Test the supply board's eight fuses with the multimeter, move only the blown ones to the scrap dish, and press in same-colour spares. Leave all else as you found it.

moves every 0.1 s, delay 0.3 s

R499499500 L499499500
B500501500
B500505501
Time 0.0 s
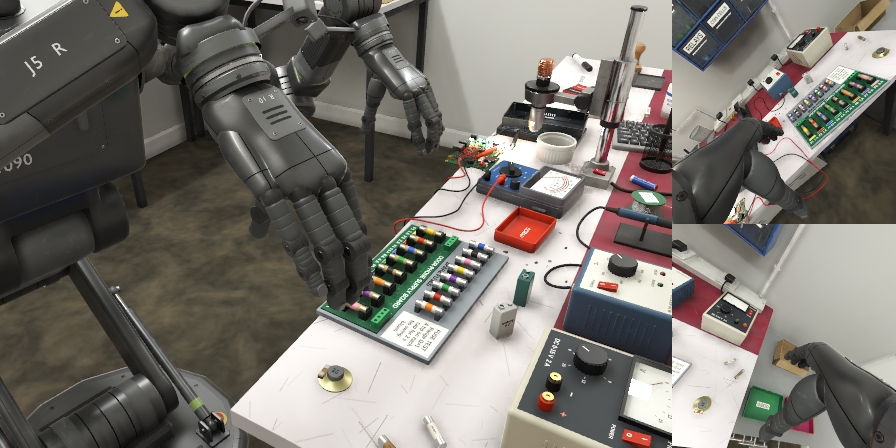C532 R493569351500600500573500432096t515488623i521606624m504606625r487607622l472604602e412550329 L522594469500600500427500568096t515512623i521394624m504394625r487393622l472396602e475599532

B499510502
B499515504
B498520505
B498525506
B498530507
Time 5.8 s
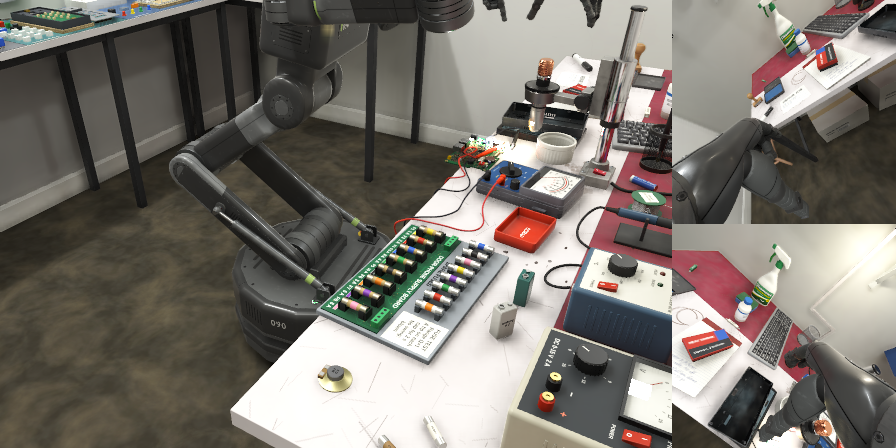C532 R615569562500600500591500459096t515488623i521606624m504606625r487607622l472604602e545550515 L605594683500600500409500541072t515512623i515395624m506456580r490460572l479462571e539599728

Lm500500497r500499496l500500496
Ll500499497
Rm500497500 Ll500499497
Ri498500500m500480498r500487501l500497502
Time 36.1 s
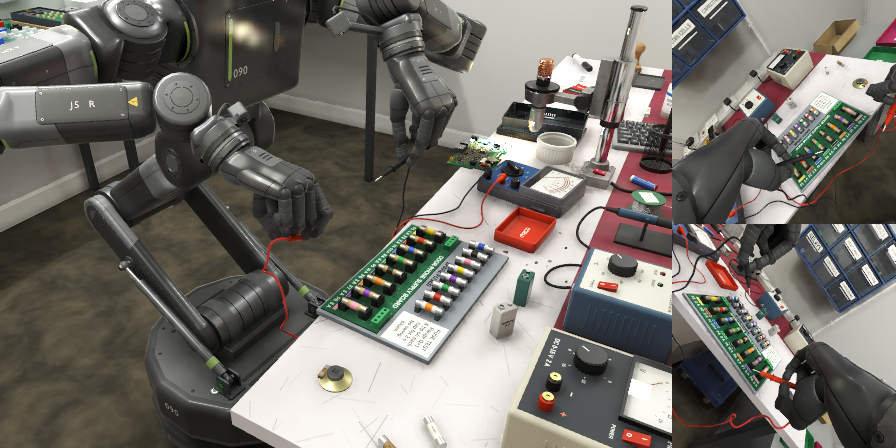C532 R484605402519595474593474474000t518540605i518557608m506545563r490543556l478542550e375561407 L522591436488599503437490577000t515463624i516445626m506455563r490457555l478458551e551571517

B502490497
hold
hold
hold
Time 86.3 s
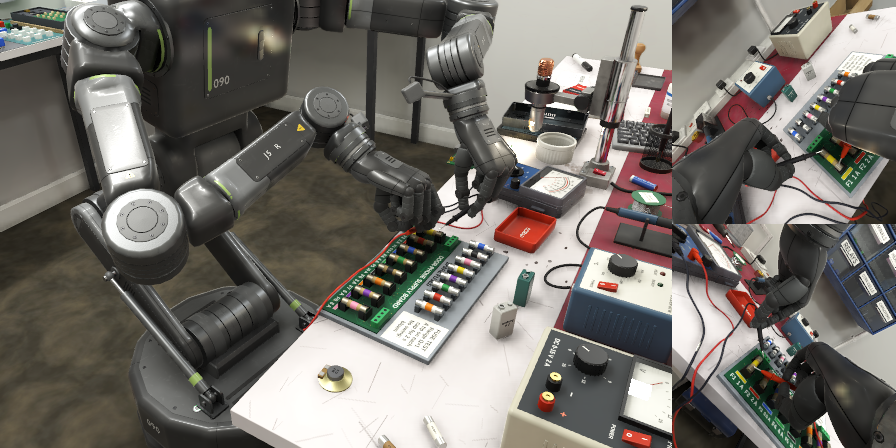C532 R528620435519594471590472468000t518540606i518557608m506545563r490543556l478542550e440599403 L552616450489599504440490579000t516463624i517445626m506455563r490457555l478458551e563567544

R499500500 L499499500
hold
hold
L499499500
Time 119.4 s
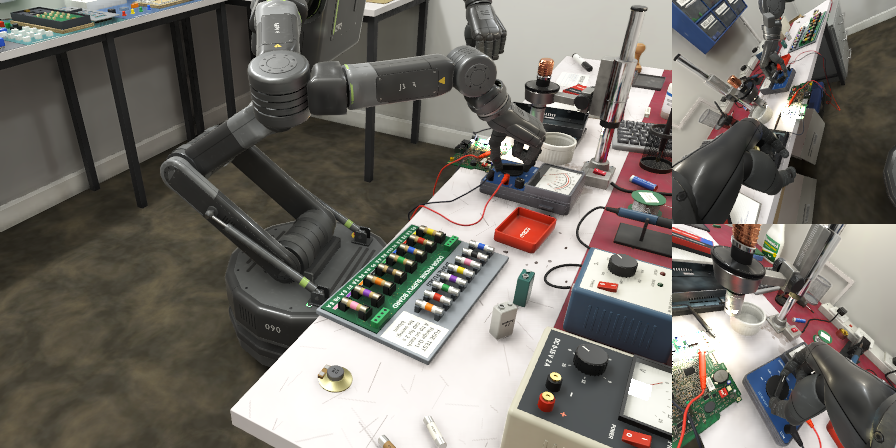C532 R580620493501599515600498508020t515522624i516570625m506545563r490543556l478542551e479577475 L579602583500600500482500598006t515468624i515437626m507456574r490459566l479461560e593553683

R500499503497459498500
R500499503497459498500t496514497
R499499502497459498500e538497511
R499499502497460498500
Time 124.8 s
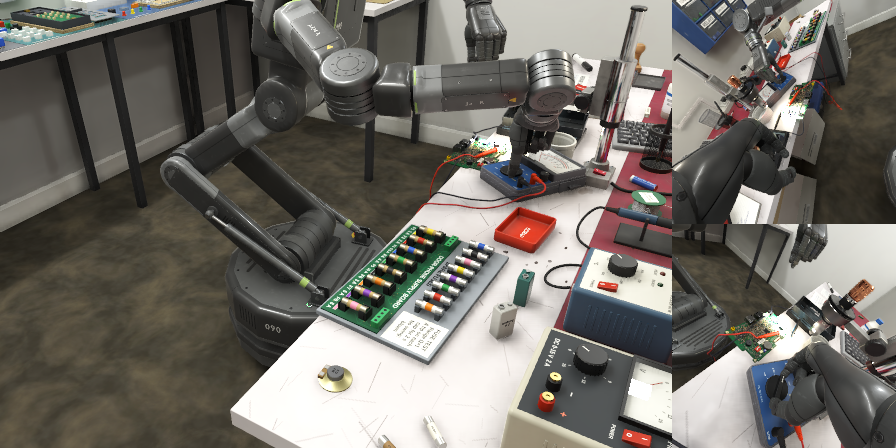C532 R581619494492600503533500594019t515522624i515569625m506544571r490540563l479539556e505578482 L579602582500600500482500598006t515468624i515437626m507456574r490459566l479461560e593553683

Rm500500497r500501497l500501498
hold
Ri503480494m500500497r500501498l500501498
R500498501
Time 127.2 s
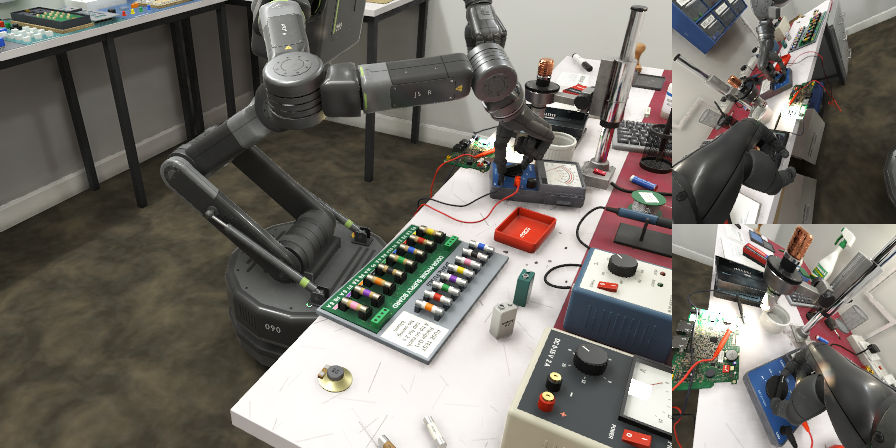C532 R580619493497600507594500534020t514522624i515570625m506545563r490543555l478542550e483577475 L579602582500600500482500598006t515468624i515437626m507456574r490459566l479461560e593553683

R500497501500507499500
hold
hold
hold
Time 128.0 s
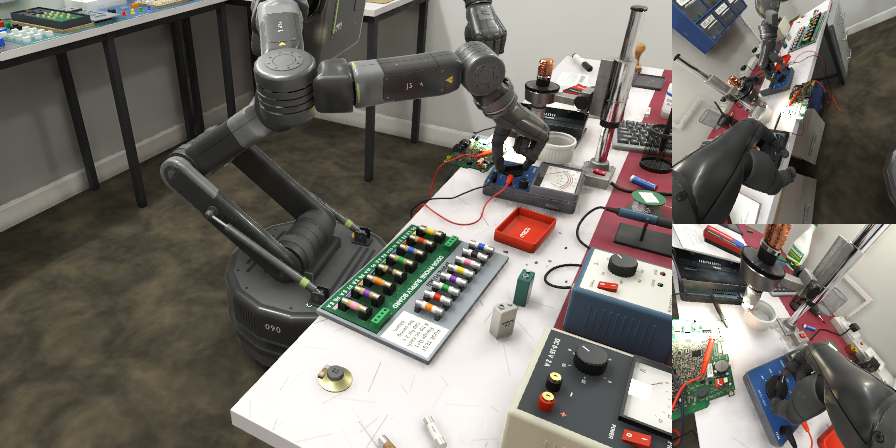C532 R580619493499600508599500514020t514522624i515570625m506545563r490543555l478542550e480575475 L579602582500600500482500598006t515468624i515437626m507456574r490459566l479461560e593553683

hold
hold
hold
R499498501500503500500
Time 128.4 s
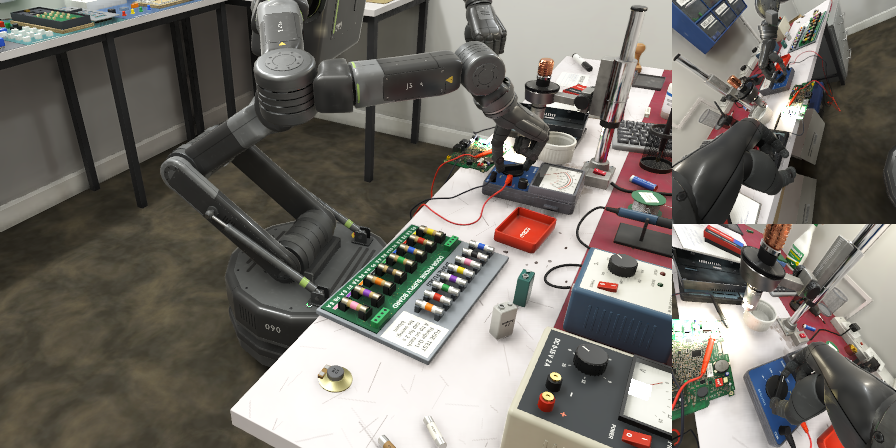C532 R580619493499600508599500514019t515523624i514570625m506545563r490543555l478542550e480575475 L579602582500600500482500598006t515468624i515437626m507456574r490459566l479461560e593553683

R499498501500507500500
R499498501500511500500
R499498501500513500500
R499498501500512500500
R499498500499509500500
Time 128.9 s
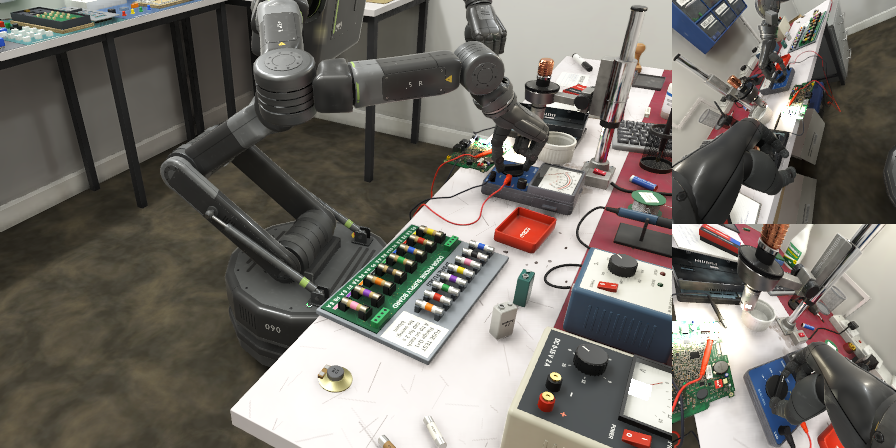C532 R580619493499600508600500508019t515523624i514570625m506545563r490543555l478542550e479575475 L579602582500600500482500598006t515468624i515437626m507456574r490459566l479461560e593553683

R500498501499505500500
R500499501
R500500501
R499502501
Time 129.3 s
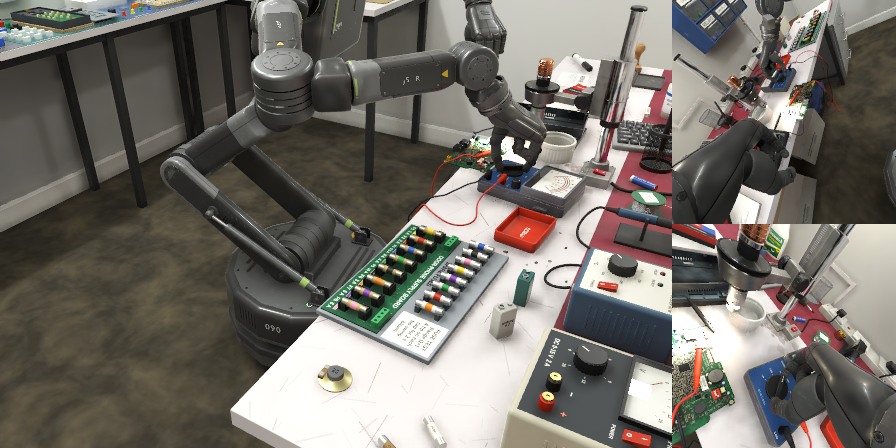C532 R580619493501600508600500495019t515523624i514570625m506545563r490543555l478542550e479575474 L579602582500600500482500598006t515468624i515437626m507456574r490459566l479461560e593553683

R499502501
R499503501
R499503501500495501500t501519495i503480494
R499503501500489501500
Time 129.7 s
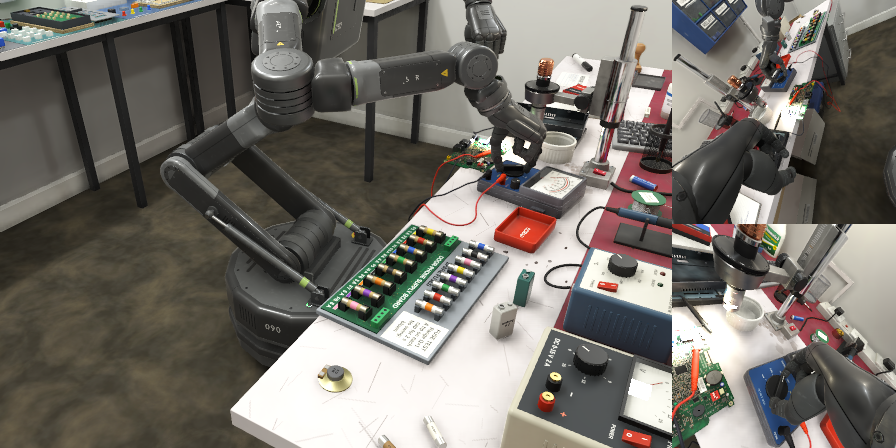C532 R580619492501600508600500493019t516523624i514570625m506545563r490543555l478542550e479575475 L579602583500600500482500598006t515468624i515437626m507456574r490459566l479461560e593553683

R499502501500482501500
R499502502500476501500
R499502502500473500500
R499502502500472500500
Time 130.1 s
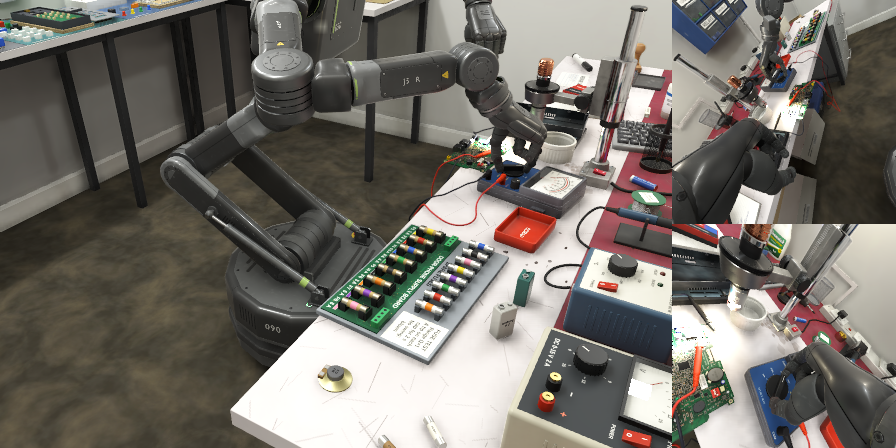C532 R580620492500600508600500500019t516522624i514569625m506545563r490543555l478542550e479575475 L579602583500600500482500598006t515468624i515437626m507456574r490459566l479461560e593553683

R499502502500472501500t497519495i503481495
R499502502500473501500
R499502502500477501500
R498502501500482500500
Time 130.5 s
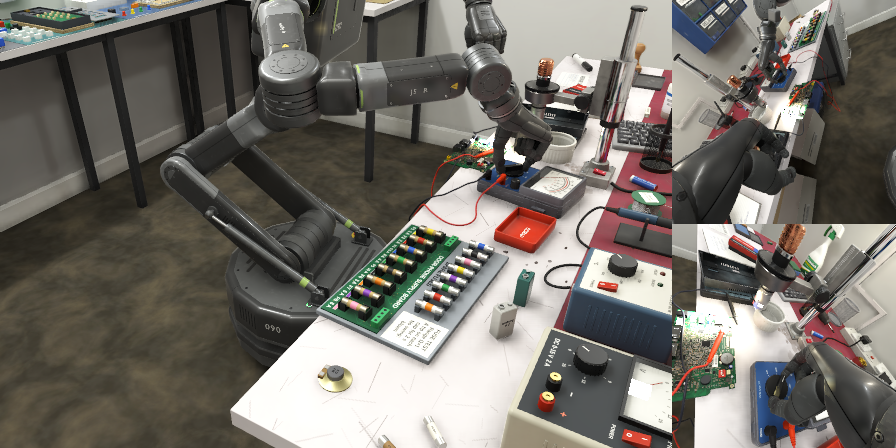C532 R581620492498600507594500533019t517522624i514569625m506545563r490543555l478542550e482577475 L579602582500600500482500598006t515468624i515437626m507456574r490459566l479461560e593553683

R498502501500490500500
hold
hold
R499502501500494501500
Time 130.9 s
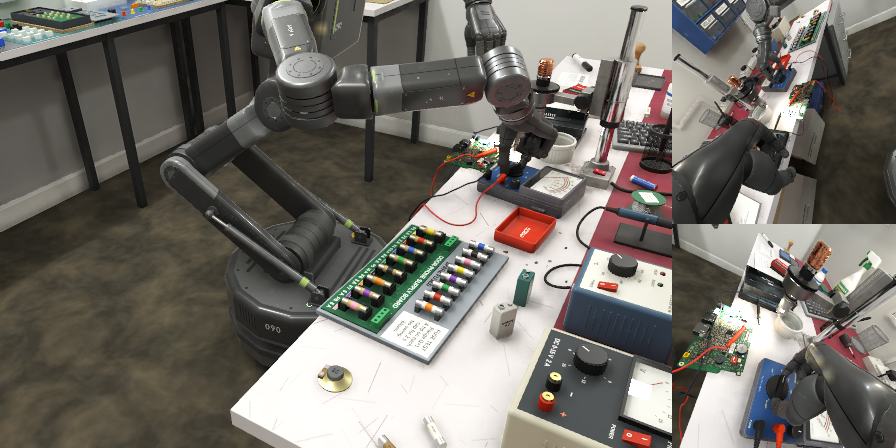C532 R581620493495600506579500562019t514522624i514570625m506545563r490543555l478542550e489578477 L579602583500600500482500598006t515468624i515437626m507456574r490459566l479461560e593553683

R499502501500488501500e511498502
R499502501500481501500
R498502501500477501500
R498502501500473501500
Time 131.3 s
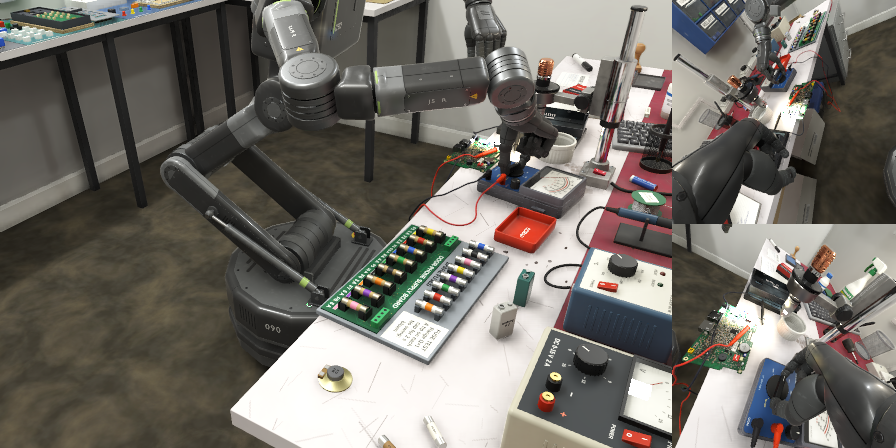C532 R581620493495600506577500564019t515522624i514570625m506545563r490543555l478542550e490578477 L579602583500600500482500598006t515468624i515437626m507456574r490459566l479461560e593553683

R498502501500472500500
R498502501499472500500
R498502501499474501500
R498502501499478501500
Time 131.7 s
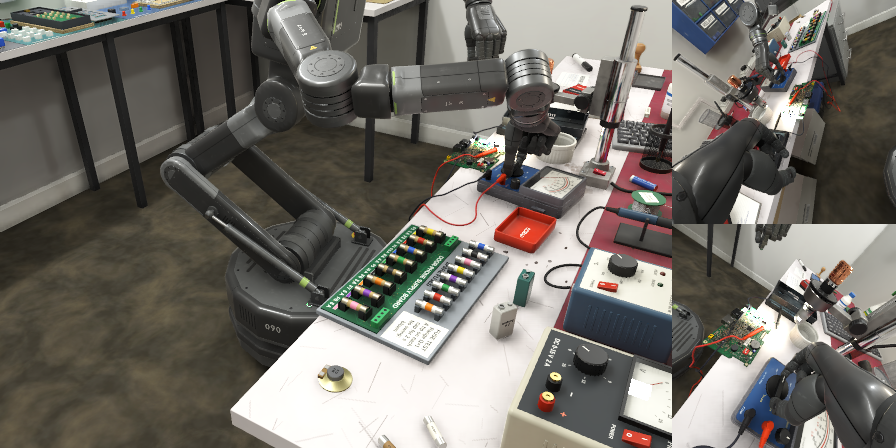C532 R581620493493600505555500583019t515522624i514570625m506545563r490543555l478542550e498578479 L579602583500600500482500598006t515468624i515437626m507456574r490459566l479461560e593553683

R498502500500484501500t502514497i503485496
R498501500500491500500t501505499i501495499
Rt499500500i500501500
R498500500t498499500i500501500
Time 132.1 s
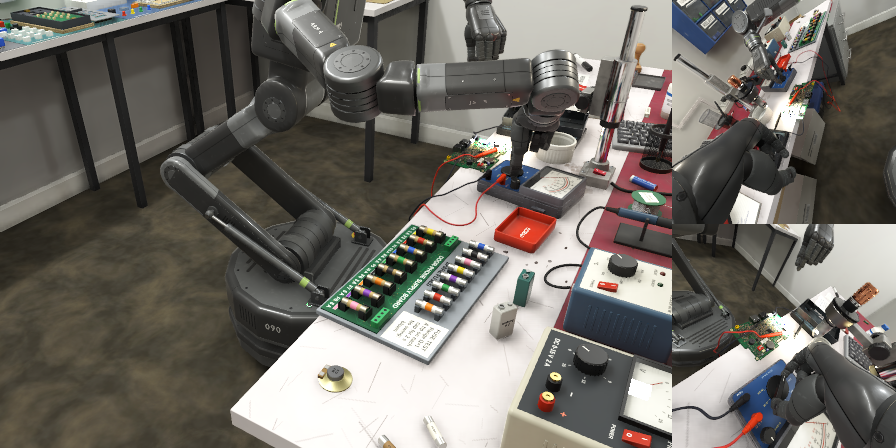C532 R580620493492600502524500597019t514523624i514570625m506545563r490543555l478542550e508577483 L579602583500600500482500598006t515468624i515437626m507456574r490459566l479461560e593553683

R498499501t498498500i500502500
R499499501t498498500i500502500
Rt499495500i500505500m500500502r500499501l500499501
R499497500t500496500m500499506r500499502l501497503
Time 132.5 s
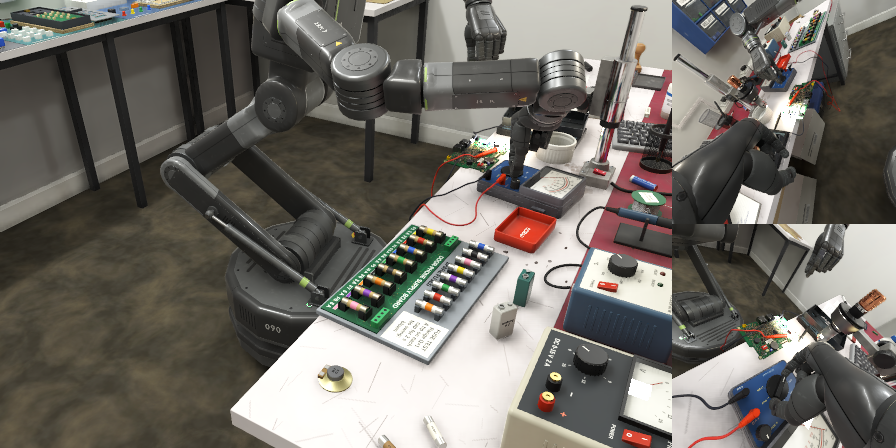C532 R580620493492600501517500599023t515521624i514572625m506545563r490543555l478542550e510577484 L579602583500600500482500598006t515468624i515437626m507456574r490459566l479461560e593553683

R499493501i501503500r500498506l500499504
R499486501t501499500m500500506r500499504l501499503
R499480501500501500500m500500506r500497504l501499506
R500472501500502500500r500499505
R500468501500503500500m500500503e501484497
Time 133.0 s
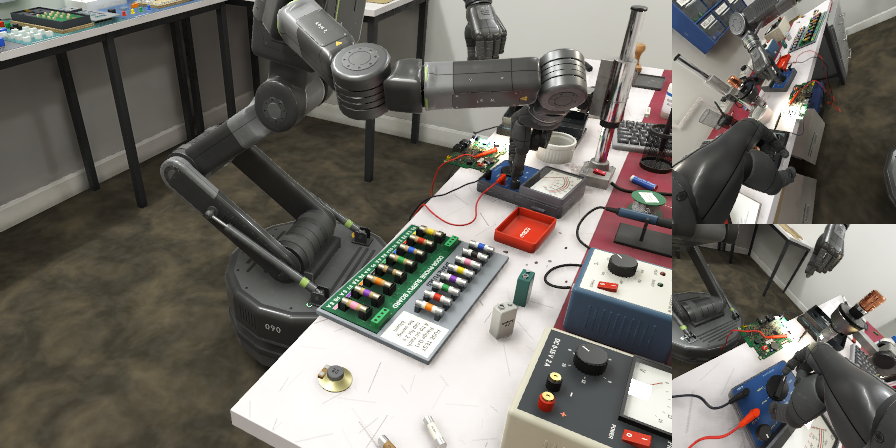C532 R580619493491600501516500599029t514516624i514577625m506544568r490542558l478540553e510576484 L579602582500600500482500598006t515468624i515437626m507456574r490459566l479461560e593553683

R499470501500503500500r500501503
R499477501500503500500
R499487501
hold
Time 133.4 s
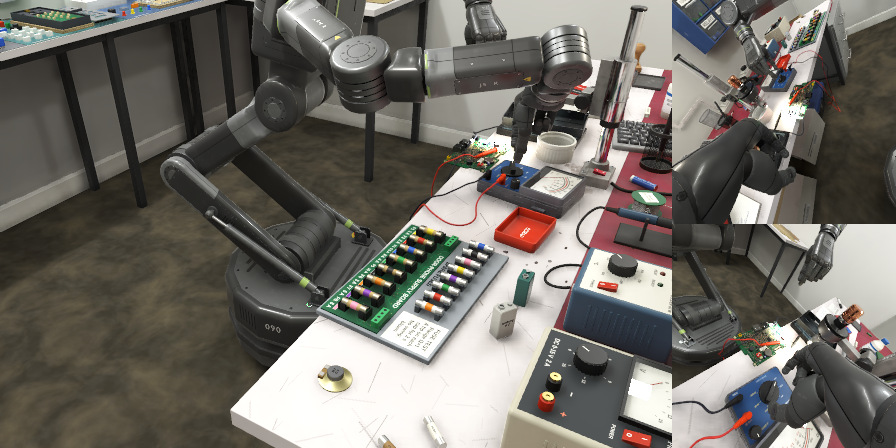C532 R580609493491600501518500598029t515516624i515577625m506544573r490540564l479539559e510572483 L579602582500600500482500598006t515468624i515437626m507456574r490459566l479461560e593553683

hold
Rl500500501
hold
hold
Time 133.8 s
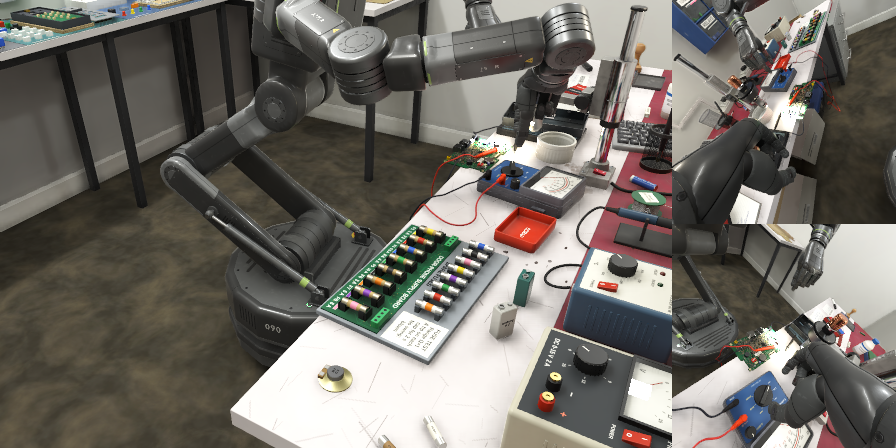C532 R580603493491600502521500598029t515516624i515577625m506544574r490540566l479539559e510569482 L579602582500600500482500598006t515468624i515437626m507456574r490459566l479461560e593553683

B500498500
B501492499
B502483497
B502473495
B503464494
R498500498500500500500 B503456493
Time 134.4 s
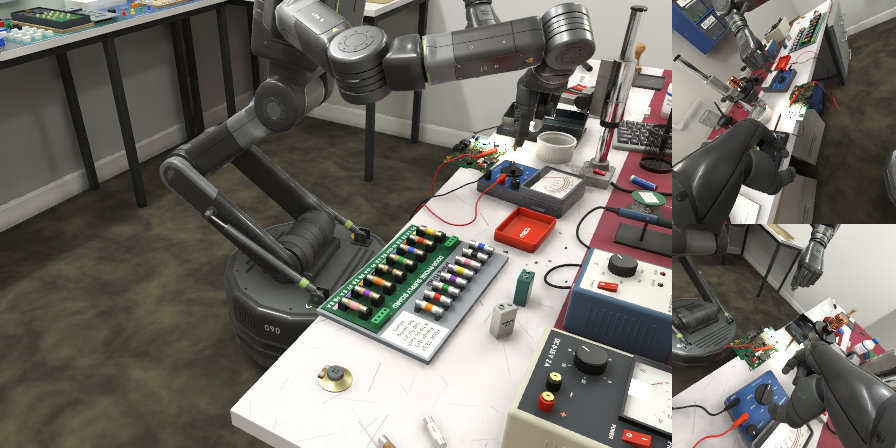C532 R580603492491600501521501598029t515516624i515577625m506544574r490540566l479539560e509569481 L579602581500600499482501598006t515468624i515437626m507456574r490459566l479461560e593553682

B504449492
R499499500 B504443490
B505439489
B505436489
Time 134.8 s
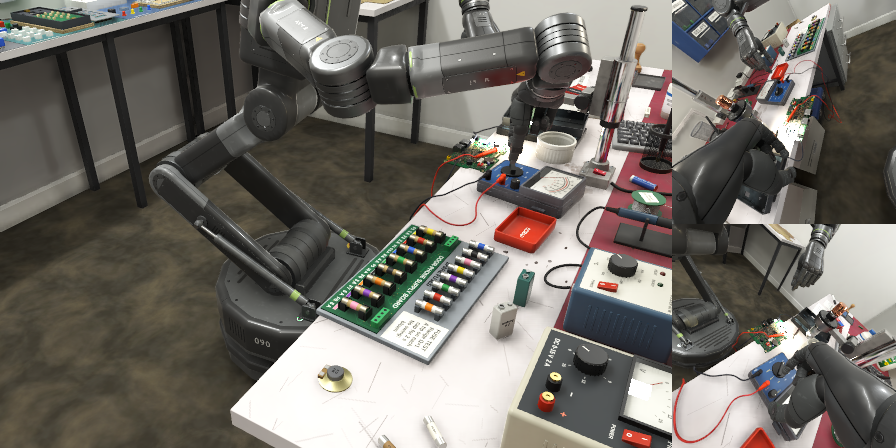C532 R572603474491600501523501597029t515516624i515577625m506544574r490540566l479539560e503569467 L573602564500600500484500599006t515468624i515437626m507456574r490459566l479461560e590553667

B506433489
B506430488
B505430488
B505432489
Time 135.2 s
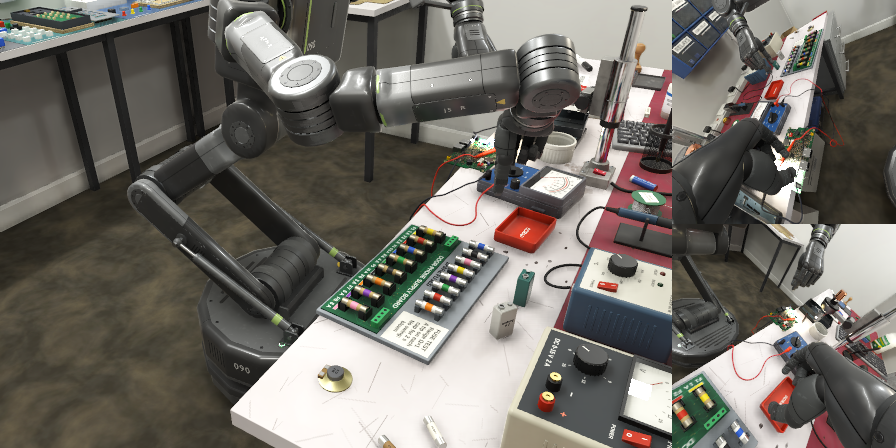C532 R560603447491600502526501597029t515516624i515577625m506544574r490540566l479539560e490569443 L563602536500600500487500599006t515468624i515437626m507456574r490459566l479461560e583553640

B505434489
B505439489
B505442490
B504449492
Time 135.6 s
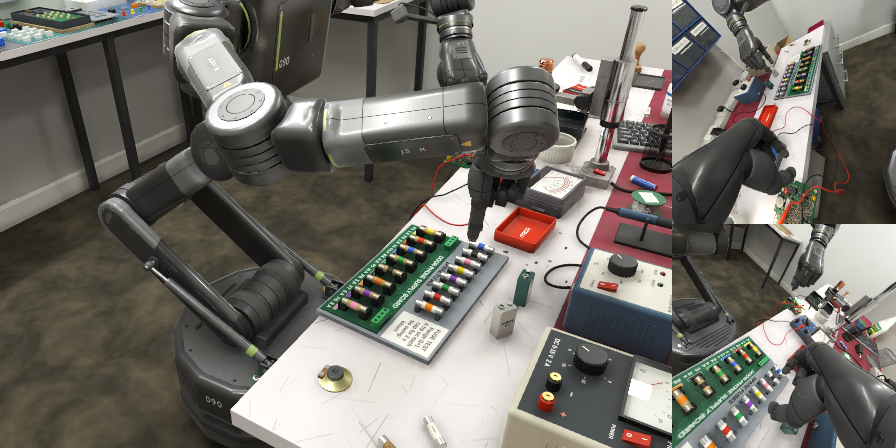C532 R544603416491600502529500596029t515516624i515577625m506544574r490540566l479539560e475569415 L550602505501600500490500600006t515468624i515437626m507456574r490459566l479461560e574553608

B504456493
B503463493
B502472495
B501481497
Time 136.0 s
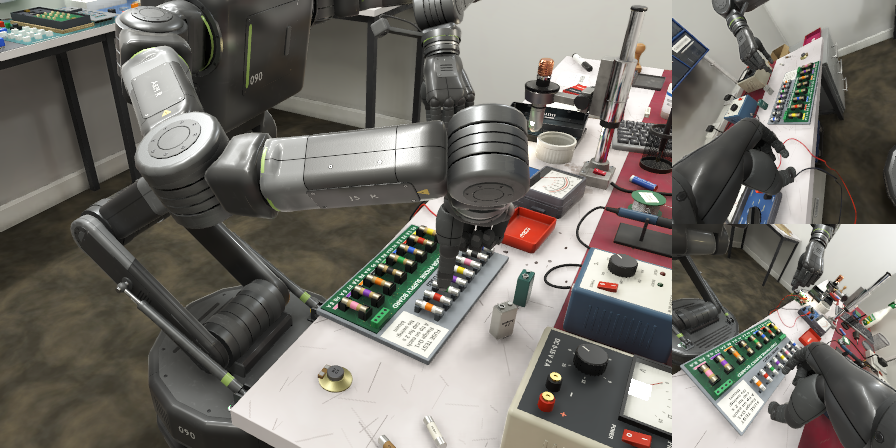C532 R530604390491600503532500595029t515516624i515577625m506544574r490540566l479539560e459569388 L539602479501600500493500600006t515468624i515437626m507456574r490459566l479461560e565553578

B501490499
hold
hold
hold
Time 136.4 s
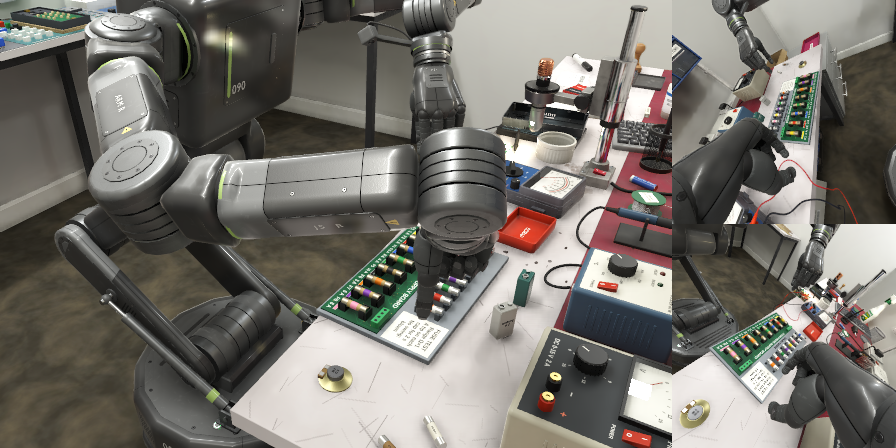C532 R525603381492600503533500594029t515516624i515577625m506544574r490540566l479539560e454569380 L535602470501600500494500600006t515468624i515437626m507456574r490459566l479461560e562553570

hold
hold
hold
hold
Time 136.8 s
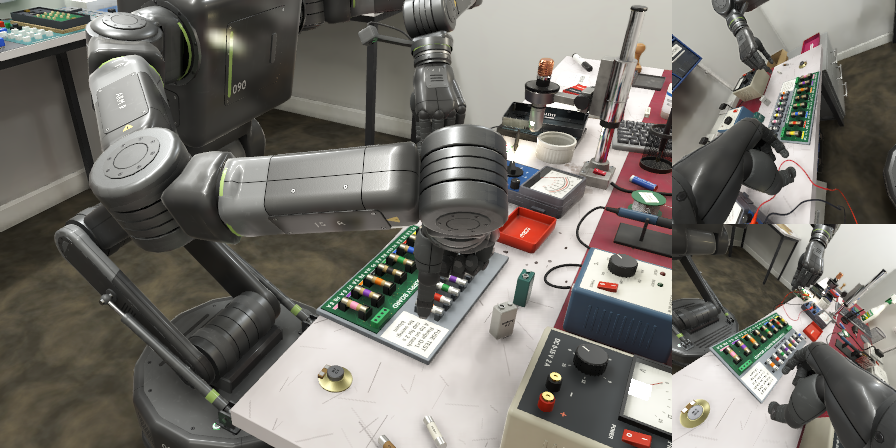C532 R525603381491600502533501594029t515516624i515577625m506544574r490540566l479539560e454569379 L535602470500600500494500600006t515468624i515437626m507456574r490459566l479461560e562553568

hold
R500498509501505499500t501503500i500497500 L499499491500506500500i500502499
R500499518503511499500t501509500i500491500 L497499480500513500500t500499500i500501500
R501500528505518498500t500512500i500488500 L496499466500520500500
R502500535506522497500t500511500i500488500 L495500458500525500500
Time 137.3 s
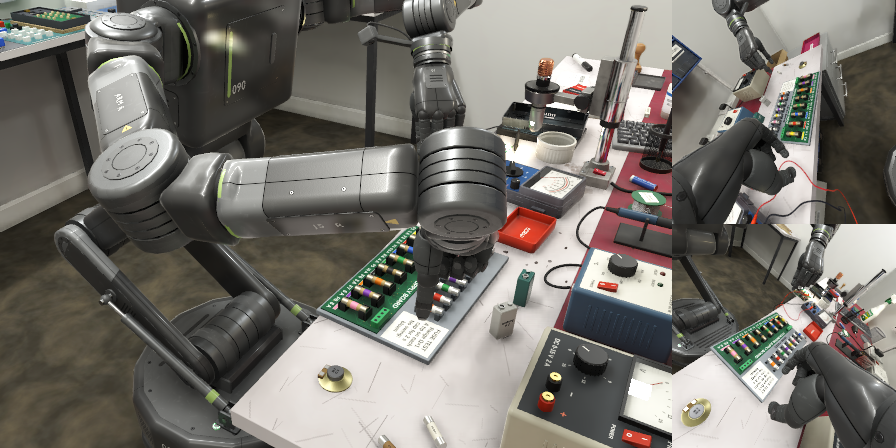C532 R525603381491600502533501594029t515516624i515577625m506544574r490540566l479539560e454569379 L535602470500600500494500600006t515468624i515437626m507456574r490459566l479461560e562553568

R502499541507525497500t500510500 L495504455500528500500
R501500541508525497500t500505500i500495500 L495511458499527500500
R501504541508525497500i501496500 L497521463499523500500
R502509538507523497500t500502500e473506498 L497529470499519500500
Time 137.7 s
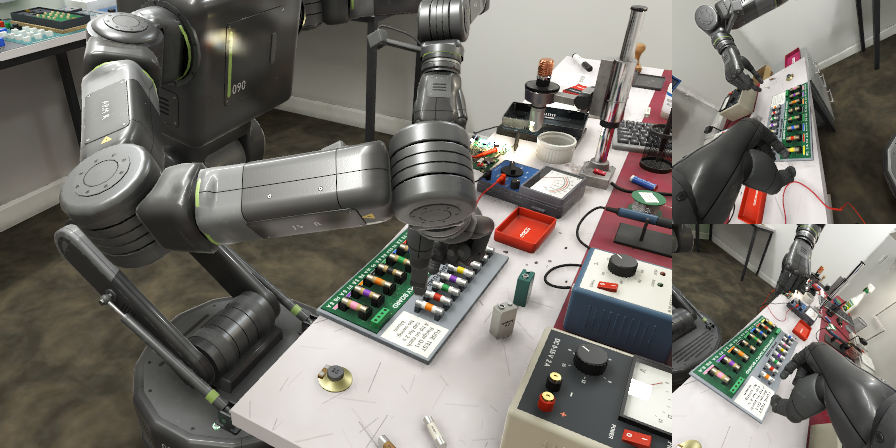C532 R526604391495599509553495585012t515527624i515566625m506544574r490540566l479539560e445573377 L534602458500600500519500598005t515468624i515438626m507456574r490459566l479461560e563554556

R502518535506521497500t500503499i501495499l500500499 L498530479500514500500
R501524532506519498500t500501500i499500500 L499525486499510500500
R500525525505514498500t500503499i500497499 L499514494499505499500e497507490
R500519517503510498500t500508498i501492497m500500498r500500498l501501498 L500505499
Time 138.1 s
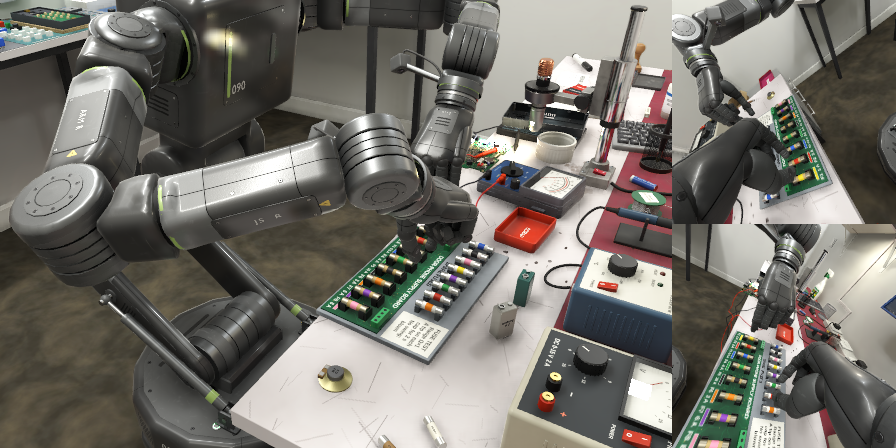C532 R527606407503598519577485562004t515532624i516560626m506544574r490540566l479539560e433577376 L532610442500600500549500587005t515467624i515438626m507456574r490459566l479461560e562562538

R500511510t500499500i500499500m500500501r500500501l501500500
Rt500503499i500497499m500500499r500500499l501500500
R500500501500500500500t500496502i499506502m500500501r500500501l500500501
Rl500500501
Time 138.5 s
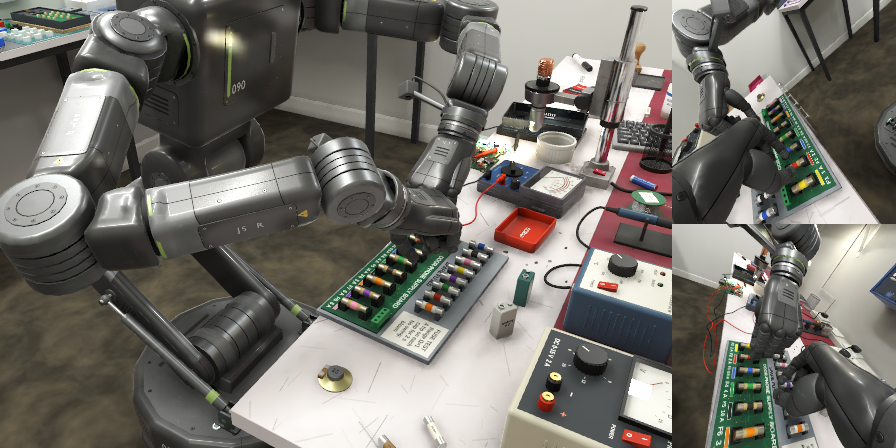C532 R528616417511596524588479542000t515538623i517553623m506544573r490540565l479539558e427581377 L532617438500600500557500582005t515467624i515438626m507456574r490459566l479461560e561566533

hold
Rt500499500
Ri500501500
hold
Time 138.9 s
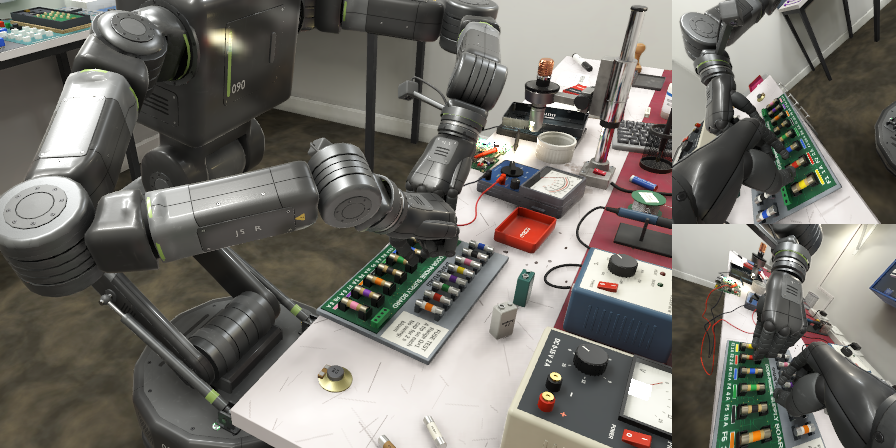C532 R528616418511596524588479542001t515535624i516557625m506544574r490540566l479539559e427581377 L532617438500600500557500582005t515467624i515438626m507456574r490459566l479461560e561566533

hold
L500498501
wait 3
R500505501 L500501502
R500511500 L499505502
R500518500 L499509501
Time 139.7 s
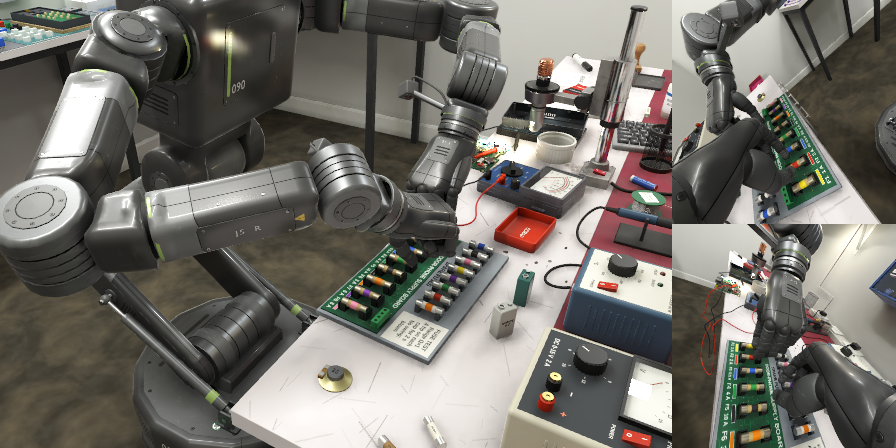C532 R528616418511596524588479542002t515534624i516559625m506544574r490540566l479539560e427581377 L532617438500600500557500582005t515467624i515438626m507456574r490459566l479461560e561566533

R500519500500501500500 L499511501
R500515501 L500510501
R500508501 L500507501500499501500
R500506502 L500504501
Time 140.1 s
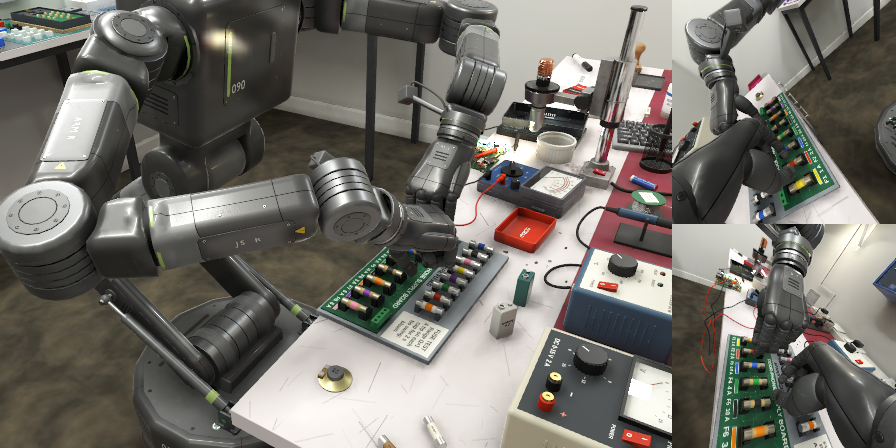C532 R528623417511596524589479542002t515534624i516559625m506544574r490540566l479539560e427583377 L532620438500600500557500582005t515467624i515438626m507456574r490459566l479461560e561568533

R500506502
Rt499497501
Rt498495502 Lt500498500i501504500
Lt500496500i501506500
